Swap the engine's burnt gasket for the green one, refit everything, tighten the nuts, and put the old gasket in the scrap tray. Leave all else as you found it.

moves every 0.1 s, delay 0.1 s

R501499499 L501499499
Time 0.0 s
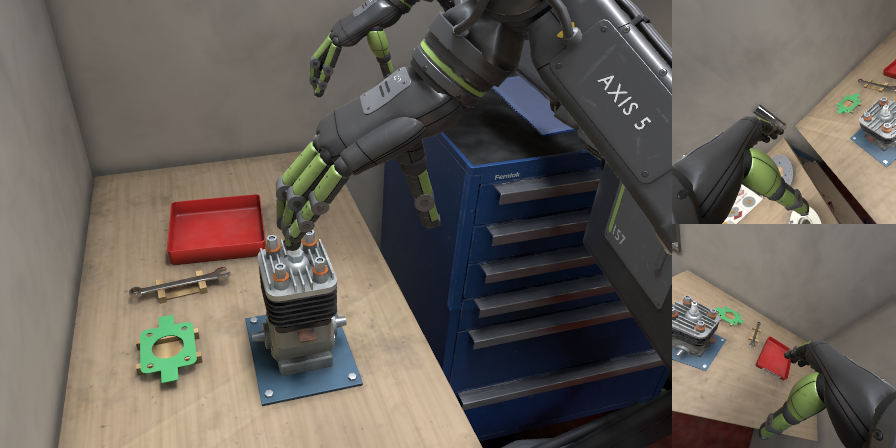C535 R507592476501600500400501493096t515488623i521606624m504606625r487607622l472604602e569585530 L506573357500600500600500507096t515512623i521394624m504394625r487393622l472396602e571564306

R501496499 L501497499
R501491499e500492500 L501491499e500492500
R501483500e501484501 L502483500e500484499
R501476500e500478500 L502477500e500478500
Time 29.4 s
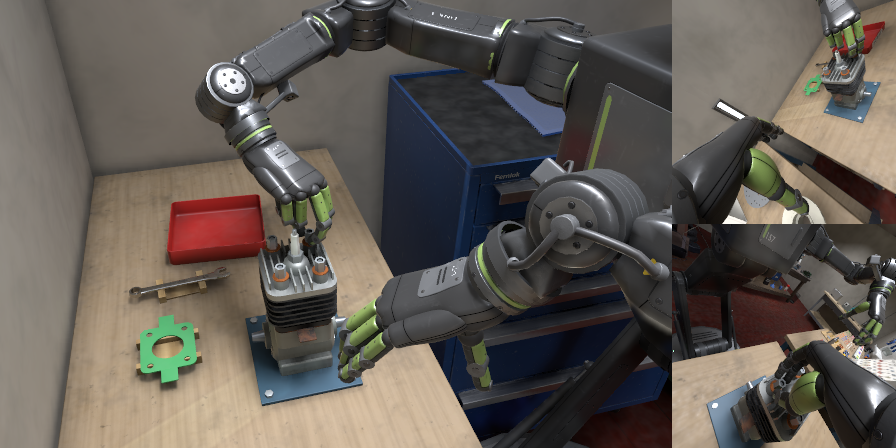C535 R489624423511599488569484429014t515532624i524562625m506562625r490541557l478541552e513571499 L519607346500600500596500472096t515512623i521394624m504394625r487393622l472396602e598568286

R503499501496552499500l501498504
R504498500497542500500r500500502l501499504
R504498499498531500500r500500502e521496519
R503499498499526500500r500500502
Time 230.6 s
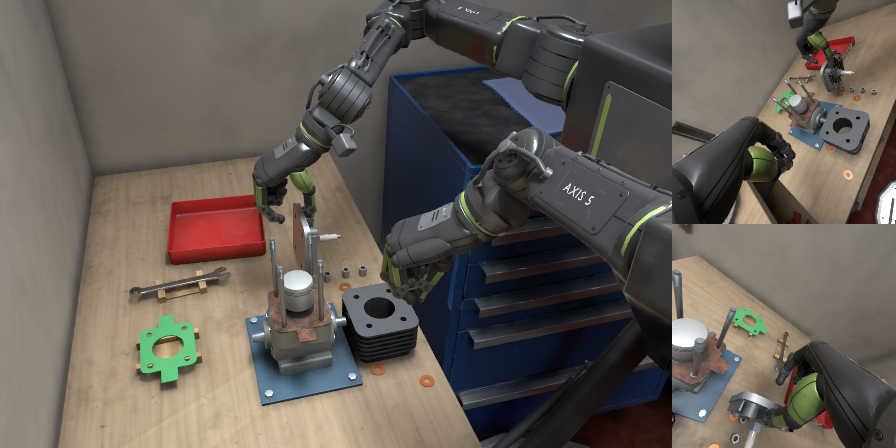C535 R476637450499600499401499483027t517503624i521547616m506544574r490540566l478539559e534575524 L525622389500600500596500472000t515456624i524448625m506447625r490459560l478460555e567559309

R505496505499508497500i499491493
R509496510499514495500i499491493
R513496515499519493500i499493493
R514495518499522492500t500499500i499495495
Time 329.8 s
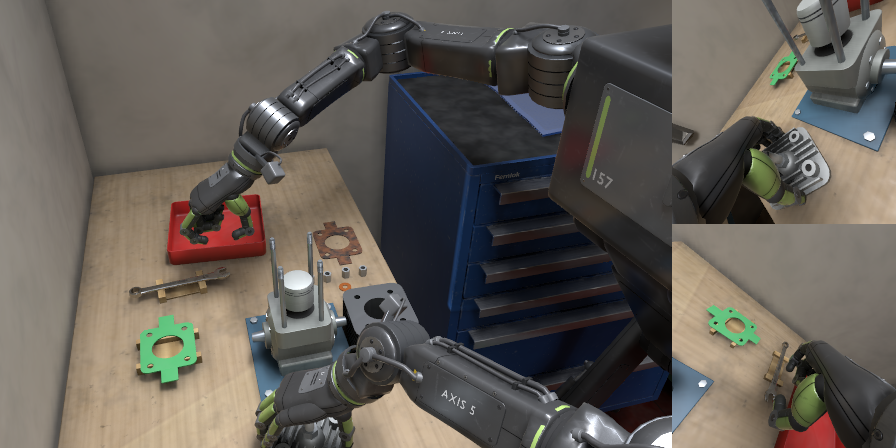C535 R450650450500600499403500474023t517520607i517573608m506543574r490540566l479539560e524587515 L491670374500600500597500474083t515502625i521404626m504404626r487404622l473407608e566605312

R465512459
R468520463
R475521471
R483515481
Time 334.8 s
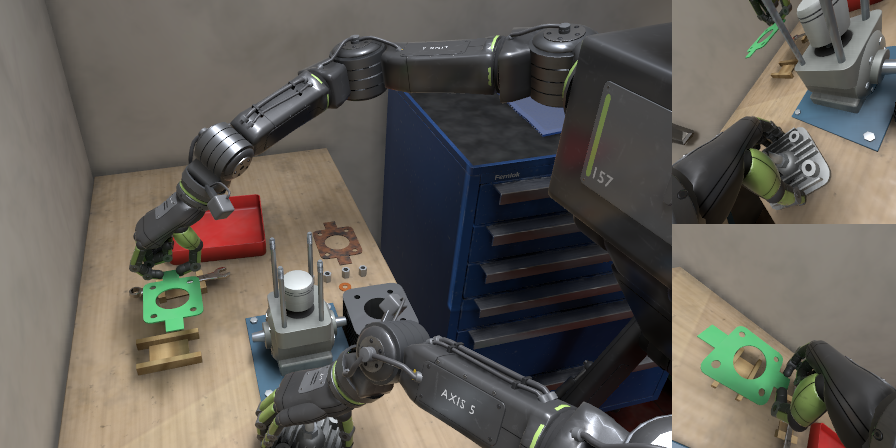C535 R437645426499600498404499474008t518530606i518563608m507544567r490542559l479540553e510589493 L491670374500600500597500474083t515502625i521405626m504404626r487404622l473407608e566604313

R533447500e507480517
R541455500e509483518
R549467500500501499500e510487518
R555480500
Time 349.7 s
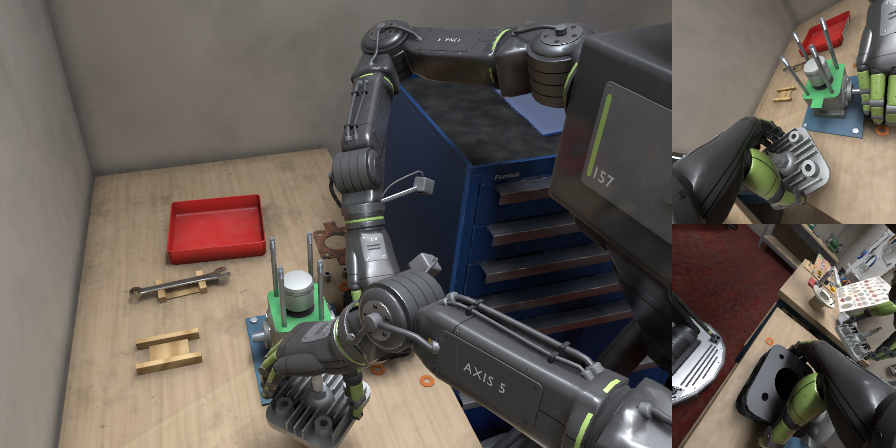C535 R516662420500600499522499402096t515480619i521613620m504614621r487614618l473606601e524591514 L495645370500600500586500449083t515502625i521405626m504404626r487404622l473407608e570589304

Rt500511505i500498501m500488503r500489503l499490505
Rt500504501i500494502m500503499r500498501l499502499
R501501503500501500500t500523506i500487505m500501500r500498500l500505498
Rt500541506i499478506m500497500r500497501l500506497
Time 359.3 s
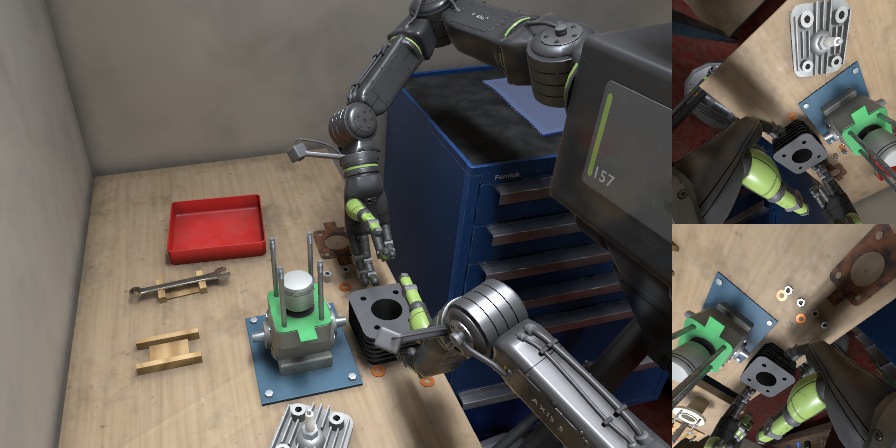C535 R513647437526524406492597523096t517484622i523608623m506611623r487558605l475569605e547581532 L524647403473524593493403523096t515512623i524394624m506394625r490460566l479461560e584622307

Rr500499492l501499487
Rr500500498l501500497
R502503498r500500499l501500498 L501503501
R502508497r500500499 L501508503
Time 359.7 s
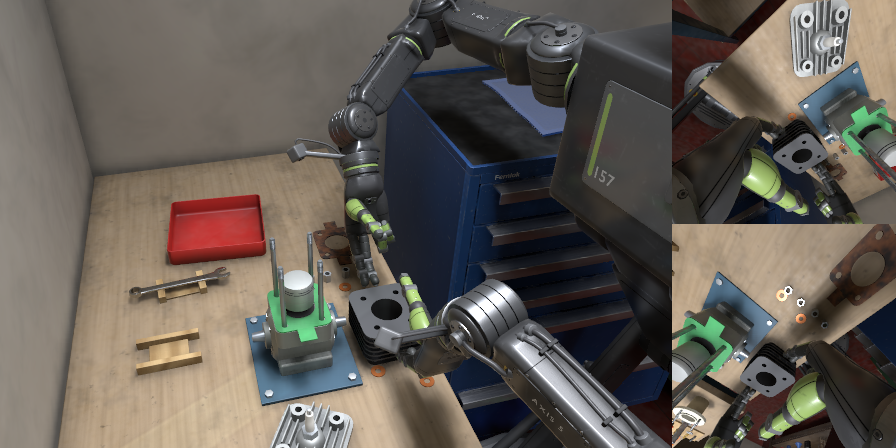C535 R513647437526524406492597523096t515488623i524606624m506606625r490540567l479538564e547581532 L524647403473524593493403523096t515512623i524394624m506394625r490460566l479461560e584622307

R502515496l500500498 L500515505
R502520494l500500498 L499521507
R503519493 L498520508
R503514492 L498515508e496505507
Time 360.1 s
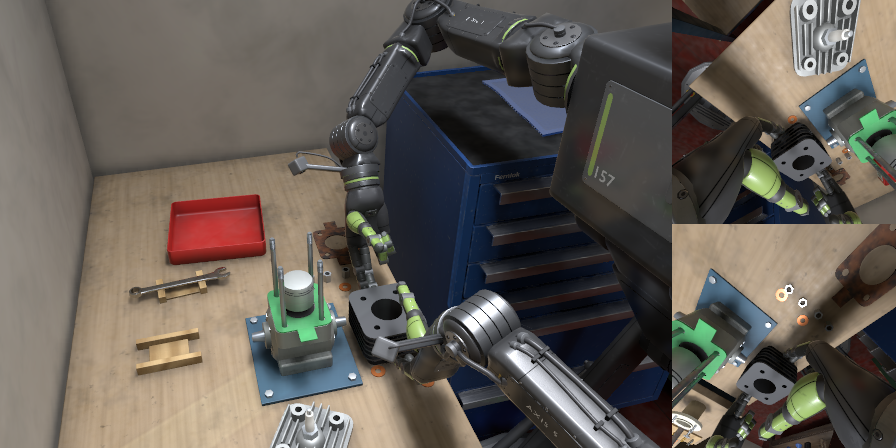C535 R513654435526524406492597523096t515488623i524606624m506606625r490540566l479538562e543583530 L524654405473524593493403523096t515512623i524394624m506394625r490460566l479461560e585625310

R503509492l500501499 L498508508
R503503492 L499502508
R503500492 L500500506
R503499494 L500500504
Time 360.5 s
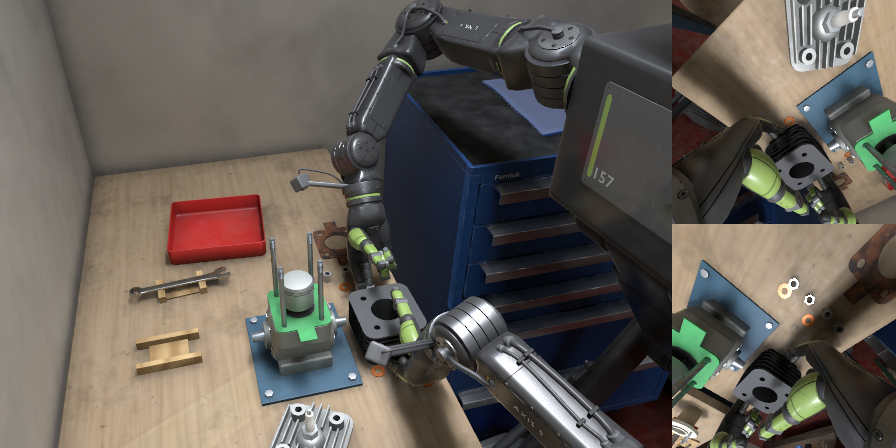C535 R514658432526524406493597523096t515488623i524606624m506606625r490540566l479539560e540586528 L522658409473524593493403523096t515512623i524394624m506394625r490460566l479461560e583627313

hold
R501499498 L501499501
R501499499m500501500
Lm500499500
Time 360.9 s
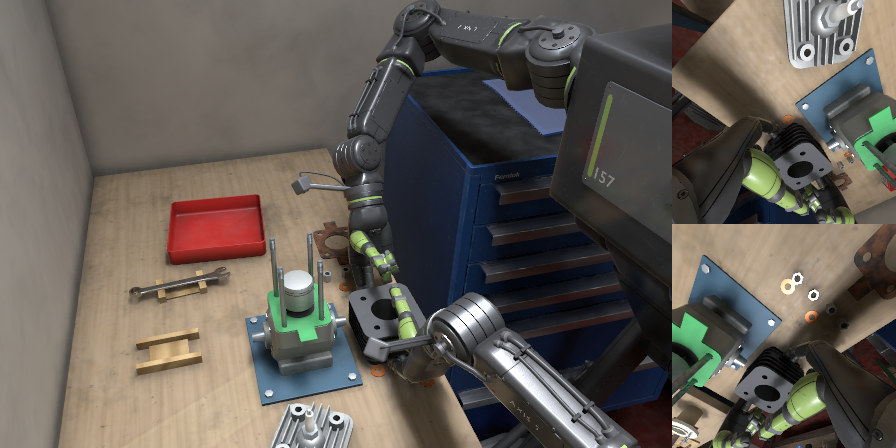C535 R514658431526524406493597523096t515488623i524606624m506606625r490540566l479539560e540586528 L522658410473525593493403524096t515512623i524394624m506394625r490460566l479461560e582627314

Rt500502501i500498501m500498500 Lt500496501i500502501m500502500
R501499500499500500500t500505501i500495501m500495500 L501499500501500500500t500491501i500505501m500505500
R501499500498500499500 L501499500502500501500i500503501
Rt499507501i500501500m500495500 L501499499503500501500t500493500i500499500m500505500
R501498499498500500500t499506500m500501500 L501498500503500501500t500494500m500506500
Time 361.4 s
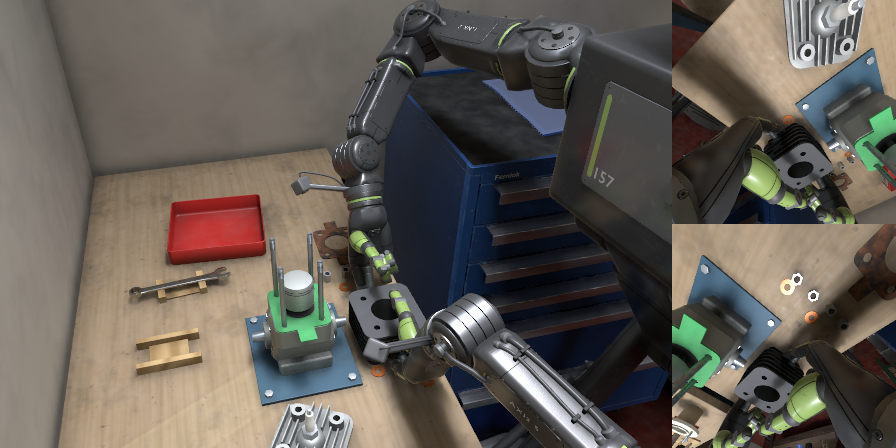C535 R514659431526523406493597522096t516492624i524603625m506603625r490540566l479539560e540586528 L522659410473524593493403523093t515504624i524396625m506396625r490460566l479461560e583628314

R501497500497500500500t500506500m500501500 L501498500503500501500t500494500m500501500
Rt500505500 L501498500503500501500t500493500
R501499500498500499500t500505500 L501498499503500501500t500493500m500501501
R501499500498500499500t500506500 L501499499t500492500
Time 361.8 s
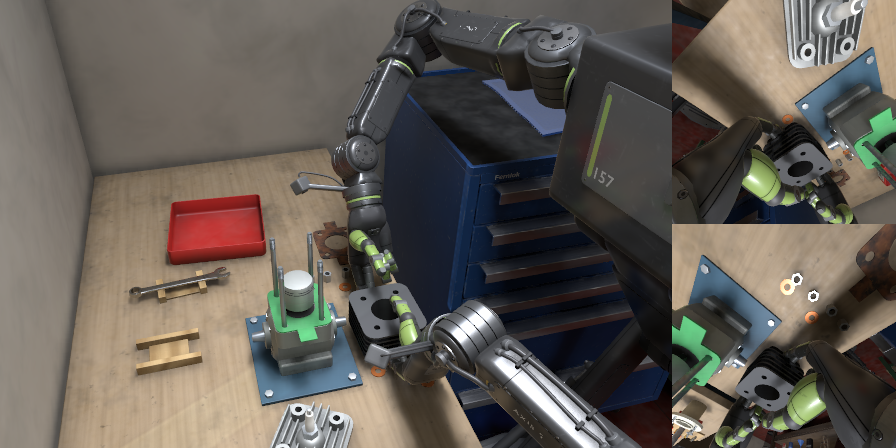C535 R514658431526520406494598519091t515499624i524606624m506604625r490540566l479539560e540586528 L522658410473521594494402520087t515497624i524394624m506397625r490460566l479461560e584628313

R501499500498500500500t500506500 L501499499502500501500t500490500
R501499500498500500500t500507500 L501499499503500501500t500489500m500501500
R501499500498500500500t500509500 L501499499503500501500t500490500
R501499500498500499500t500511500 L501499499502499501500t500491500
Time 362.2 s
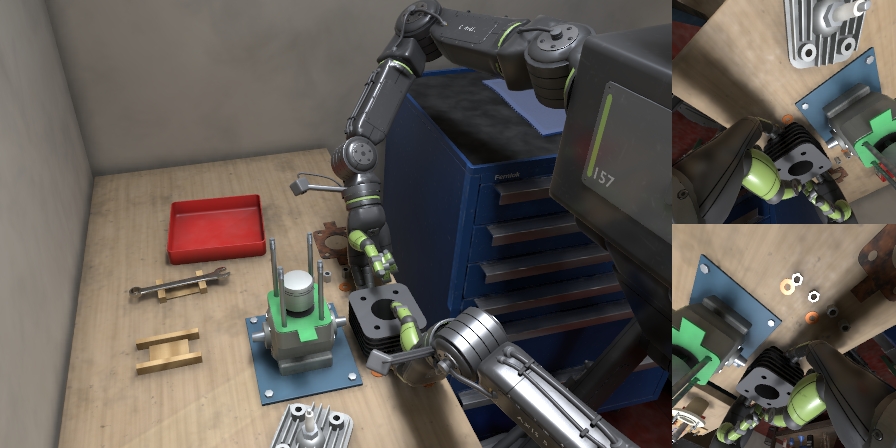C535 R514658432526517405494599516084t515506624i524606624m506604625r490540566l479539560e540586528 L522658409473517595495402517076t515486624i524394624m506397625r490460566l479461560e586629313

R501499501498500499500t500511500 L501499499502499501500t500493500
R501499500498500500500t500509500 L501499499503500501500
R501499500498500500500t500508500 L502499499t499497500
R501498500497500499500t500506500 L502499499502500501500
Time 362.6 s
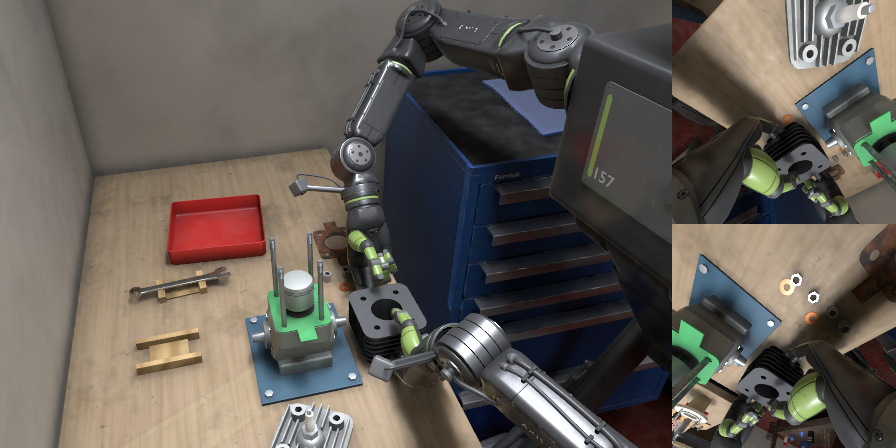C535 R514658432526514405495599514071t515518624i524606624m506604625r490540566l479539560e541587529 L522658409472514595496401514067t516477624i524394624m506396625r490460566l479461560e587629312

R501499500 L501499499503500501500
R501499500498500500500t500503500 L501499499503500501500
R502499500498500500500 Lt500502500i500502501
Lt501498499i500504501m500504500r500500498l500499498
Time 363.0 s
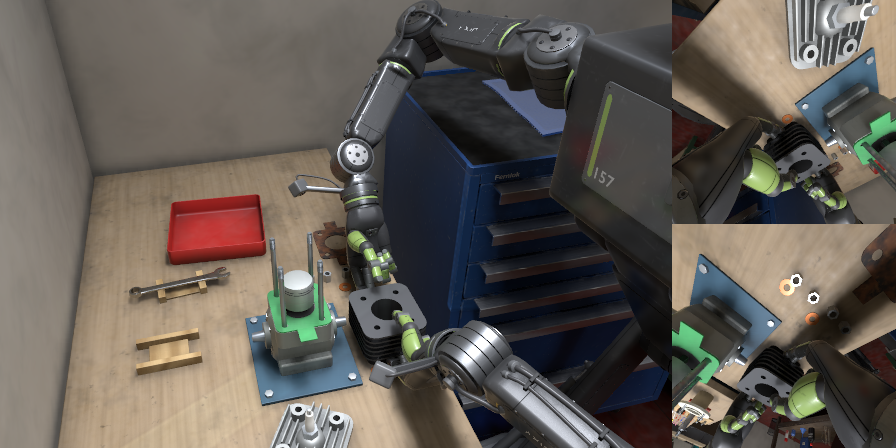C535 R514658433527511404496599511066t515524624i524606624m506604625r490540566l479539560e541587529 L522658408472511595497401511066t515476624i524394624m506396625r490460566l479461560e588630312

Lt501494498i500507502m500507501r500500497l501500497
Rt500499499i500497501m500498500l500500499 Lt501492498r500500497l501500497
R501498499t500504499i500495502m500496501r500500497l501500498 Lm500507501r500500497l501499497
Rt500507498i500493502m500494501l501500497 Lr500500497l501499497
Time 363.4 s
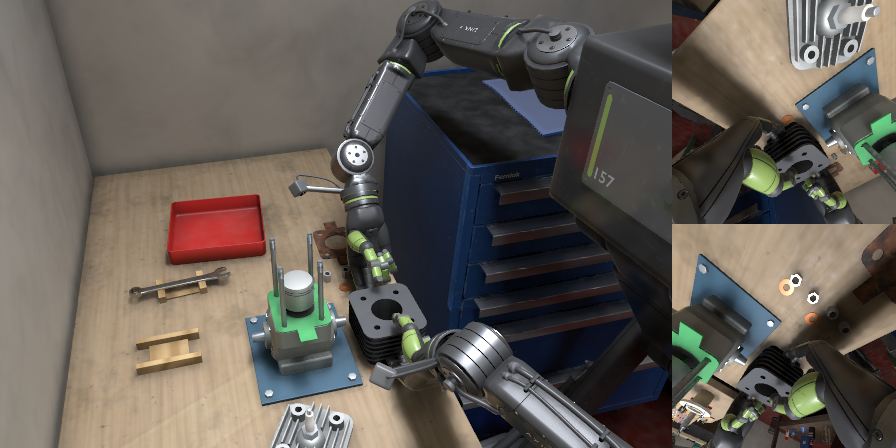C535 R514658433527511404496599510064t515525624i524605624m507604625r490540566l479539560e541587529 L522658408472512595497401511059t516471623i524396625m506398625r490460564l479461558e588630311

Rr500500497 Lr500500497
Rr500500497l501500497 L501497501r500500497l500500498
Rr500500497 Lr500500497l500500498
R502497498r500500497l501500498 Ll500500498
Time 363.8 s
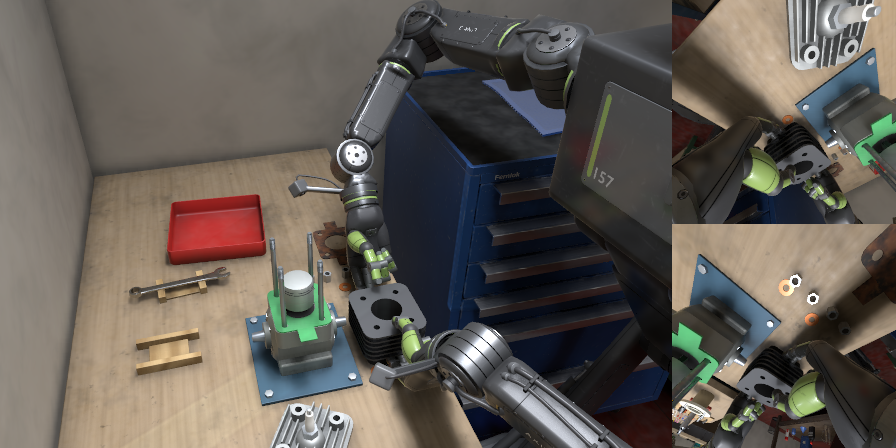C535 R514658433527511404496599510057t516531623i524604625m507603626r490540563l479539557e541587529 L522658408472512595496401511056t516468622i524397625m506398626r490460561l479460555e589630311

Rr500500497l500500498 Lr500499498l500499498
Rl500500498 Lr500499498l500499498
Rr500501497l500500498
Rl500501498 Lr500499499l500499499
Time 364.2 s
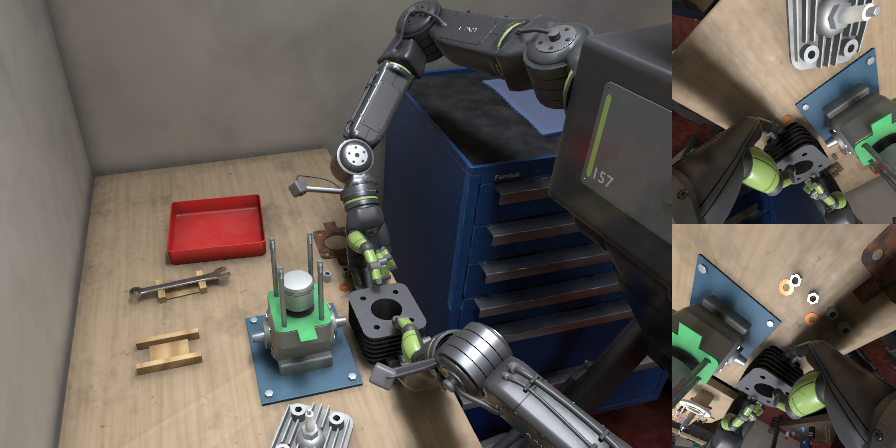C535 R514658433527511404496599510056t515532622i524604625m507603626r490540559l479539554e541587529 L522658408472512595497401511056t516468622i524397625m506398626r490459557l478459552e589630311

hold
Rr500501499l500501499 Lr499498499
Rl500501499
Rr500501499l500501499
Rr499501499l500501499
Rr499501499 Lr500499500
Rr499501499l500501500
hold
Rr500501500
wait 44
Rt501507498i499490503m499490500 Lt501493498i499508502m500509500
Rt502516494i499485503m499485500 L501496500t501484495i499514503m500515500
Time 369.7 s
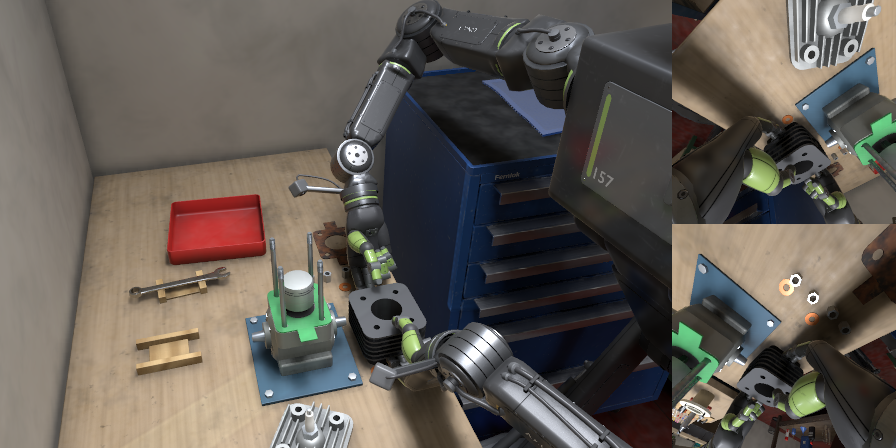C535 R514658433527511404496599510056t516532622i524604625m507603626r490543556l478542551e541587529 L522658408472511595497401511056t516468622i524397625m506398626r490457556l478458551e589630311

R501496499t502516494m499485500 L501495500t501485495
R501495499t501512496i499484503m500485500 L501494501t501487496i499516503m500516500
R502494499t501510496i499484502m500485499 L501494501i499516502m500516499
L501494501
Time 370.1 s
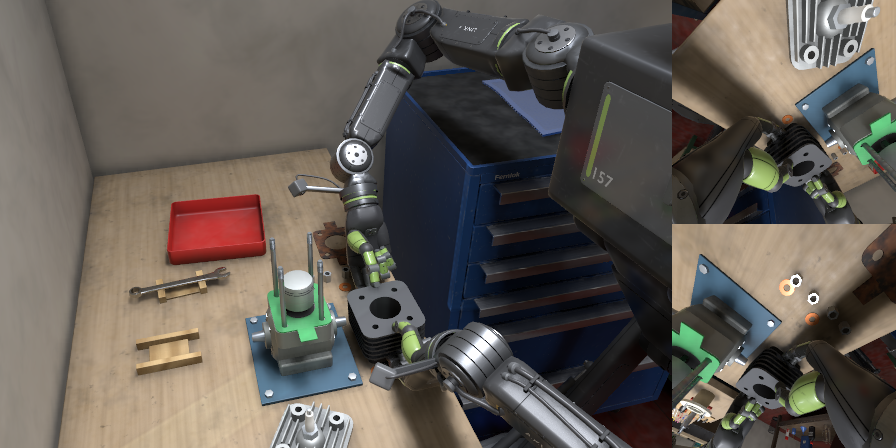C535 R513658433527510404496599510043t517542619i523600626m506599626r490543556l478542551e541587529 L522658408472511595496401511044t517459620i523400626m506401626r490457556l478458551e589630311

R502495498t501510496 L501494500t501489496
R501495498 L501494500t501488495
R501495498 Li500513502
L501495501
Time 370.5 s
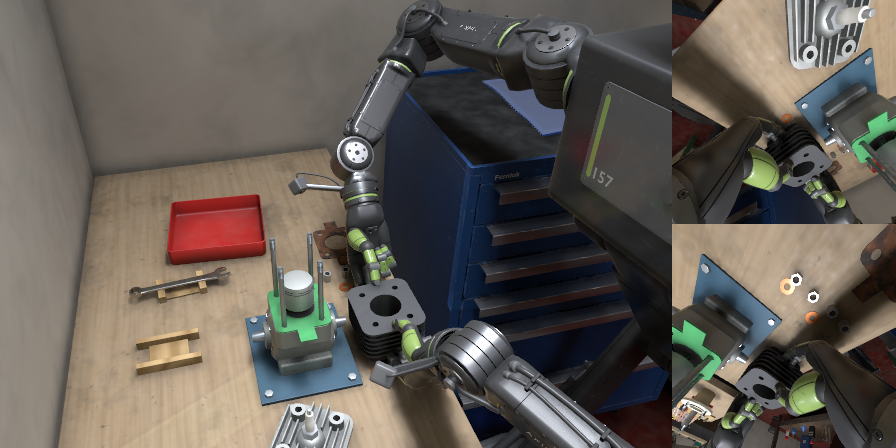C535 R514657433527510404496599510042t517541620i523599626m506598625r490543556l478542551e542586529 L522657408472511595497401511043t517460621i523401626m506403625r490457556l478458551e589630311

Rt501511496
R502497499
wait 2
R502494499 L502492501500500501500
R503490499499500501500 L502487501500500502500
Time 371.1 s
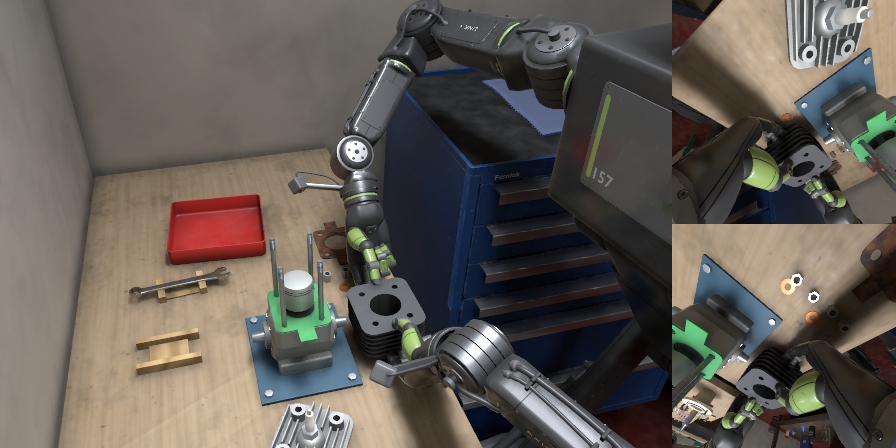C535 R513657433527510404496599510042t517541620i523599626m506598625r490543556l478542551e542586529 L522657408472511595497401510043t517459620i524401626m506402625r490457556l478458551e589630311

R503482500499500503500 L502481502499500503500
R504476500499500504500 L503475502499500504500
R503470500499500503500 L503468502499501504500
R503465499499500502500 L502464501
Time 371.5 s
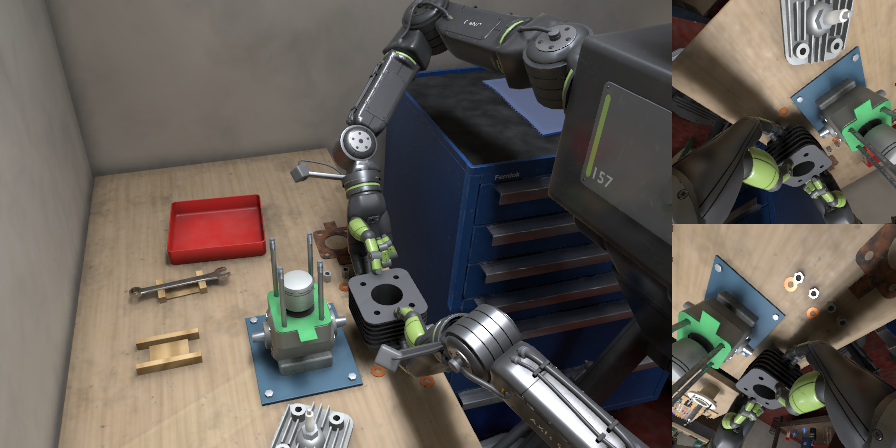C535 R514650433526510404493599508042t517541620i523599626m506598625r490543556l478542551e545584531 L523650408471511595500401512043t517459620i524401626m506402625r490457556l478458551e588628310

R502461499 L501459501e485483497
R502458499 L501457501e484481497
R502457498 L501456501e483481498
R502458498 L501456501
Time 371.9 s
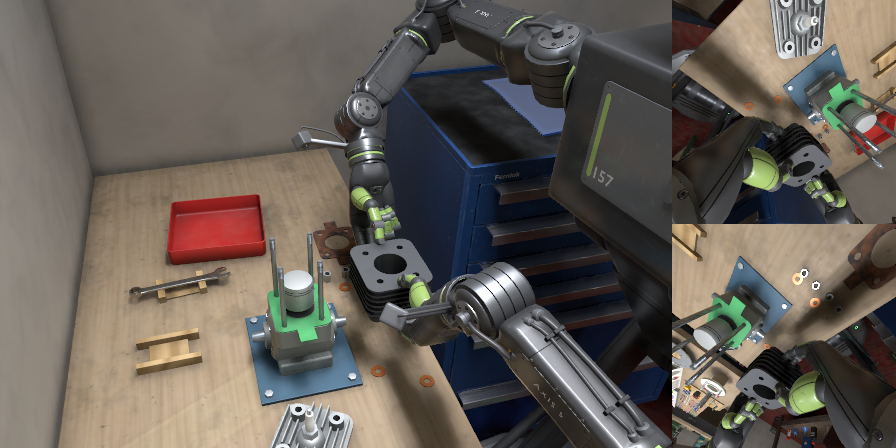C535 R514635433526509404492599507042t517541620i523599626m506598625r490543556l478542551e551579534 L523635408472512595501401513043t517459620i524401626m506402625r490457556l478458551e583622308

R502457498 L501456501500501501500
R502457498499501500500 L500456501
R497460497 L495459500
R491463496 L489463499501501501500
